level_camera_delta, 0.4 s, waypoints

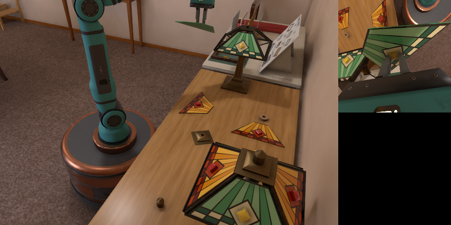R 163 447 1292, -2 99 -15, -91 4 42, 21. Base. Camera 809, 1 62 78, 100 -1 0

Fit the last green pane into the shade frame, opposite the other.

R599472590480531487479 B500500500
